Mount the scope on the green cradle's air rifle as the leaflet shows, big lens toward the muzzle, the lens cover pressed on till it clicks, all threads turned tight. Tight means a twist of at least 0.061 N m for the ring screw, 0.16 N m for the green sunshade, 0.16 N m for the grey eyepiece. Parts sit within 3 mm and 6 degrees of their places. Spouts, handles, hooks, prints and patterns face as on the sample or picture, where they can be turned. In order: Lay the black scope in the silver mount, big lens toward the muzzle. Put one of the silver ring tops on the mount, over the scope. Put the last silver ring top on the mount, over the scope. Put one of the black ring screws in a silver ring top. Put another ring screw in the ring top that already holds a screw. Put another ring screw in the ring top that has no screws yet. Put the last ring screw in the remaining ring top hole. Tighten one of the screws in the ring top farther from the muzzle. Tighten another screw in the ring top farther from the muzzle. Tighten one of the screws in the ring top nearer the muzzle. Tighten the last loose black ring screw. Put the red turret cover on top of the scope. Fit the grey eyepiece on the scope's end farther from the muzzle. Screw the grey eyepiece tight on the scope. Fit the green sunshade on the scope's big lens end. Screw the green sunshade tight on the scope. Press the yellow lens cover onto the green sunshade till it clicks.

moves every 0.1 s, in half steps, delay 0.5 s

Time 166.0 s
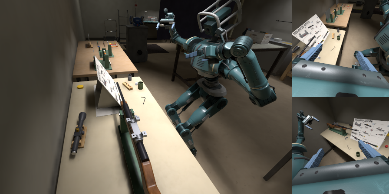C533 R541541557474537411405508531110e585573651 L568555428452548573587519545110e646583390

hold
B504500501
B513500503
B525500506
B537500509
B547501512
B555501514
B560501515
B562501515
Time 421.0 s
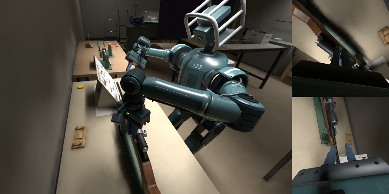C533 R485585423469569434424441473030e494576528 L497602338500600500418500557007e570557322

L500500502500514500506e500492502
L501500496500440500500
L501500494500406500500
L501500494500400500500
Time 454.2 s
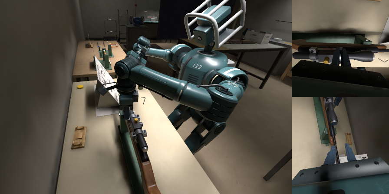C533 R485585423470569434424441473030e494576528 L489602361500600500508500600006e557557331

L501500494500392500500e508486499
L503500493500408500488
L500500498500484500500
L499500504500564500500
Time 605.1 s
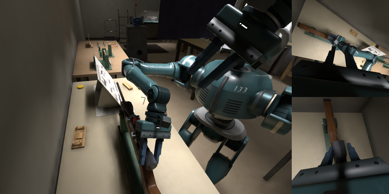C533 R513606313504583444408481466042e487570415 L531533316449586509454465582030e616529291

R502500502514500459500
R500500500508500476460
R500500500501500496460
R500500500494500515460
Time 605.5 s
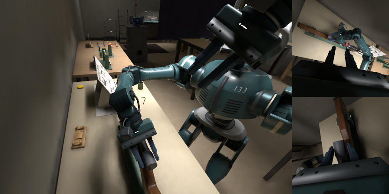C533 R514606314555575463416545469042e489578408 L530533316450586509454465582030e616529291

R498502498488502536464
R498502498482500552500
R496504499477500567500
R496504499474500577500
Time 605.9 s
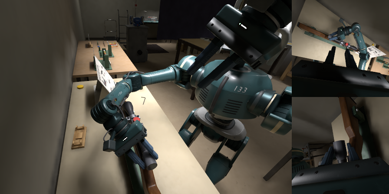C533 R514606314569565468427563472036e491582405 L530533316450586509454465582030e616529291

R493502497471500584500
R493502497470498586500
R493502497472498586500
R493502497473498581500
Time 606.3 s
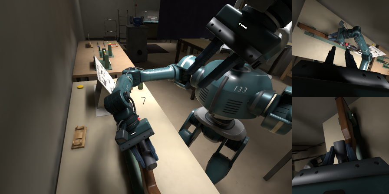C533 R514606314540581457410528467035e488576411 L530533317450586509454465582030e616529291

R493500497477498571500
R495500497481500558500
R498500498486500541500
R498500498492500524510
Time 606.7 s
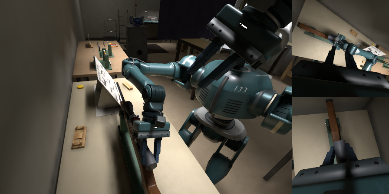C533 R513606313487577438414460468035e487567415 L531533317449586509454465582030e616529291

R498502498499500504507
R498502498506500485500
R498502500515500465500
R500502502520500450500
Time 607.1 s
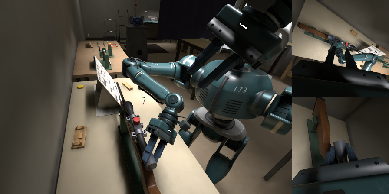C533 R513606313458553427441423478035e488567411 L530533316450586509454465582030e616529291

R502502502523500433500
R504502501526500423500
R506500501529500416500
R508500501530500410500
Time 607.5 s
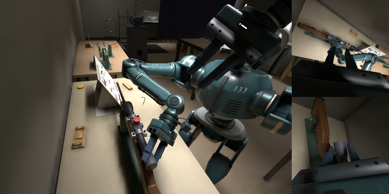C533 R512606313463560429434430475042e488567413 L530533316450586509454465582030e616529291

R508500501530498412500
R507500503529498418500
R507498503525500429500
R504498501521500442500
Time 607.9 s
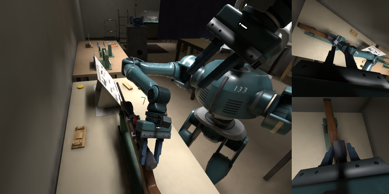C533 R513606313504583444408481466042e487569415 L530533317449586509454465582030e616529291

R502498500513500457500
R502500500508500476460
R500500500502500498460
R500500500494500515460
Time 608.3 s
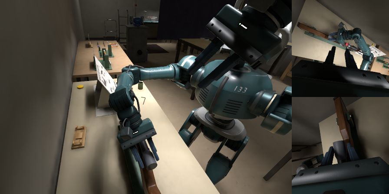C533 R514606314554575463416545469042e489578408 L530533316450586509454465582030e616529291

R498502500487502535500
R498502498482502552500
R496502499477500567500
R496502499472500578500
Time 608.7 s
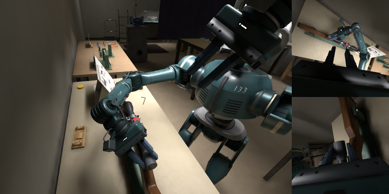C533 R514606314569565468427563472036e491581405 L530533316450586509454465582030e616529291

R494502499471500584500
R493502497470500588500
R493502497472500586500
R493502497473500580500
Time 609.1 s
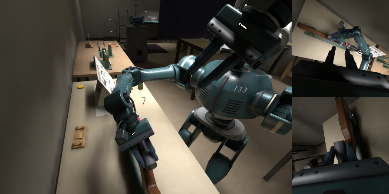C533 R514606314541581458410528466035e488575411 L530533317450586509454465582030e616529291

R494500499475500571500
R496500499479500558500e506502477
R496500499484500541500
R498500498490500526500
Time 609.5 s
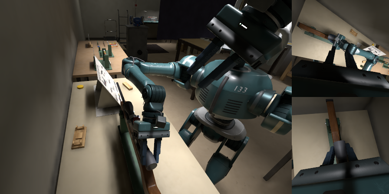C533 R513606313487577438414460467035e488566415 L531533317449586509454465582030e616529291

hold
hold
hold
R498502498503502491510
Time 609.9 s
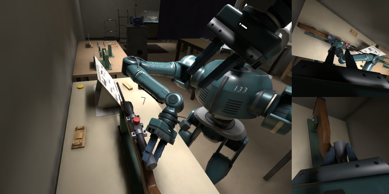C533 R513606313458553427441422477035e489565411 L531533316450586509454465582030e616529291

R498502498507502481507
R498504498513500465500
R500502500518500450500e494488525
R502502502523500433500
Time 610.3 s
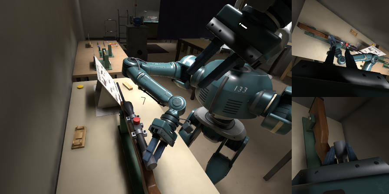C533 R513605313455550426445419478035e489566411 L531533317450586509454465582030e616529291

R504502501528500422500
R507502503528500414500
R509500503530500410500
R509498503530500412500
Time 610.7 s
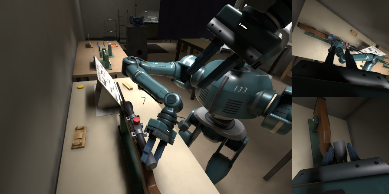C533 R512606313470567432427438472042e488564414 L530533316450586509454465582030e616529291

R508498501527498419500
R506500501525498429500
R504500501521500442500
R502498502514500459500
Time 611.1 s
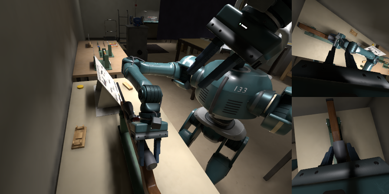C533 R513606313518584450406500466042e487569414 L530533316449586509454465582030e616529291

R502498502508500476460
R500500500501500496460
R500500498494502515460
R498502498488502536500
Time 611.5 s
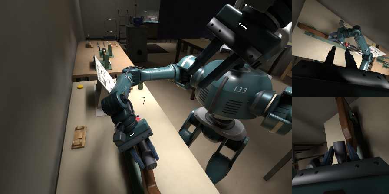C533 R514606314562570466422555471042e490578407 L530533316450586509454465582030e616529291

R498502498482500552500
R496502499477500567500
R496502499472500578500
R493502497471500584500
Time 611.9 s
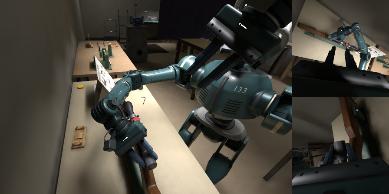C533 R514606314566568467425559472035e490579406 L530533316450586509454465582030e616529291

R493502497470502586500
R493502497470500586500
R493502497473500581500
R493500497475500569500
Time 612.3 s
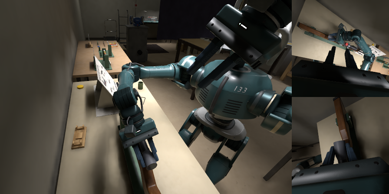C533 R514606314528584453407511465035e488570413 L531533317450586509454465582030e616529291

R495500497479500558500
R496500499484500541500
R498500498492500524510
R498500498499502504507
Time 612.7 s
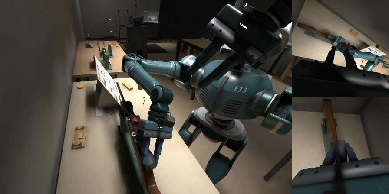C533 R513606313475571434422445470035e488562415 L531533317449586509454465582030e616529291

R498502498506500485500e499490508
R498502500513500465500
R500502502518500448500
R502504502523500433500
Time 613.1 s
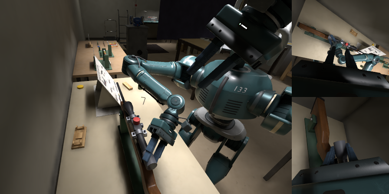C533 R513606313456551426444420478035e489564411 L530533316450586509454465582030e616529291

R504502501528500422500
R506500501530500414500
R508500501530500410500
R508500501528498412500
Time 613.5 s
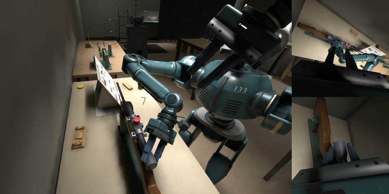C533 R512606313470566432427438472042e488562414 L531533316449586509454465582030e616529291

R509500503527498419500
R507498503525500429500
R504498501520500440500
R502498500516500459500
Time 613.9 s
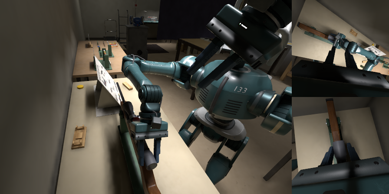C533 R513606313518584450406500466042e488567415 L531533316449586509454465582030e616529291

R502500500508500476460
R500500500502500498460
R500502500494500515462
R498502500487500535500
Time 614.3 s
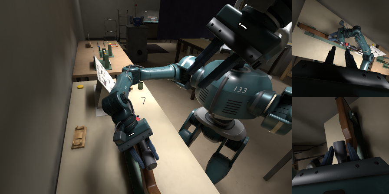C533 R514606314562570465422555471042e489577407 L530533316450586509454465582030e616529291

R498502498482500552500
R496504499477500567500
R496502499472500578500
R494502499471500584500
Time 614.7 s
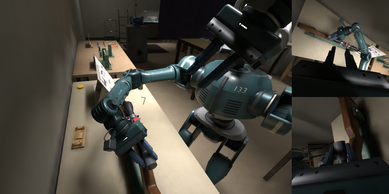C533 R514606314566567466425559472035e490578406 L530533316449586509454465582030e616529291

R494502499470500588500
R494502499472500586500
R493502497473500580500
R493500497475500571500
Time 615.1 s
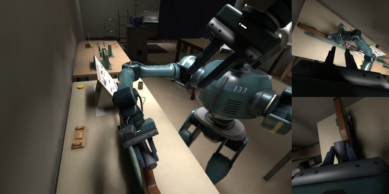C533 R514606313528584453407511465035e488569414 L531533317449586509454465582030e616529291

R496500499479500558500
R496500499484500541500
R496500499490502526500
hold
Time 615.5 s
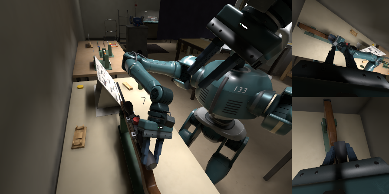C533 R513606313476571434422446470035e489560415 L531533316449586509454465582030e616529291

R498500498498500502500
hold
hold
R498502498503500491510e501490504
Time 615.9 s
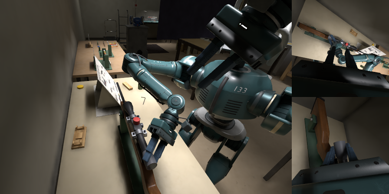C533 R513605313456550426444420478035e490561410 L531533316450586509454465582030e616529291

R498502498507500481507
R500504500513500465500
R502502502518500448500
R502502502523500433500
R504502501528500422500
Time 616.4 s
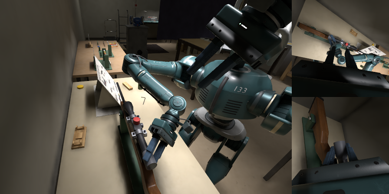C533 R513606313456550426445420478035e490561410 L531533317449586509454465582030e616529291

R506500501529500416500
R508500501528500414500
R509500503529500416500
R509500503529498418500
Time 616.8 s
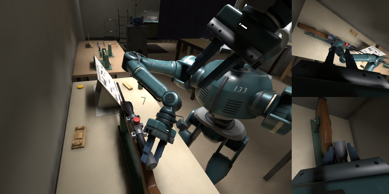C533 R513606313474570433423444471042e489560415 L530533316449586509454465582030e616529291

R506498501524498427500
R504498501520500440500
R502498502515500457500
R502500500510500474460
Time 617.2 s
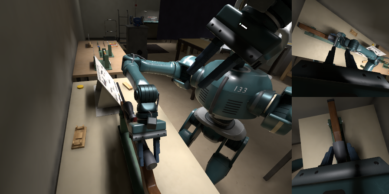C533 R513606313524584451406507466042e488567413 L530533316449586509454465582030e616529291

R500500500501500494460
R500502500494500513462
R498502500489500534500
R498502498482500552500
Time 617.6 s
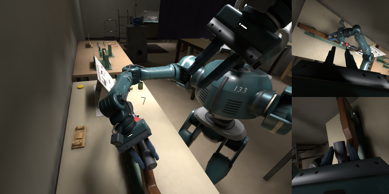C533 R514606314564569466423558472042e490576406 L530533316450586509454465582030e616529291

R496502499476500565500
R496502499474500575500
R494502499471500582500
R494502499472500586500
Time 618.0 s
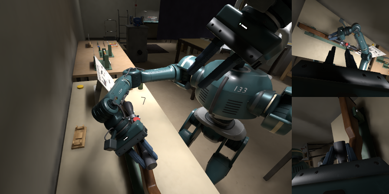C533 R514606314564569466423557471035e489575407 L530533316450586509454465582030e616529291

R494502499471500584500
R494502499473500581500
R493500497476500573500
R493500497480500560500
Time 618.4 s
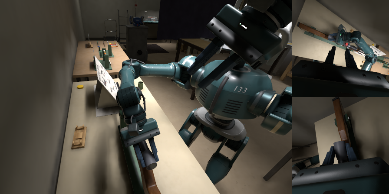C533 R514606313523584451406505465035e488564415 L531533317450586509454465582030e616529291

R496500499485500545500
R498500498490500528510
R498500498497500507507
R498502498504500489500e499494506
